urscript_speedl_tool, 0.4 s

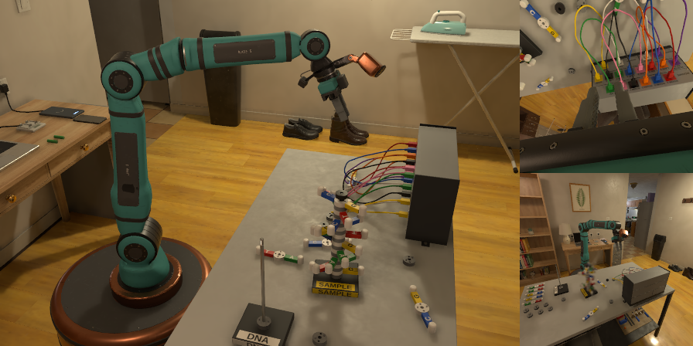R 238 551 1339, 41 90 -14, 31 0 95, 24. Base. Camera 897, -1 49 87, 100 2 0

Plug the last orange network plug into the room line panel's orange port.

halt
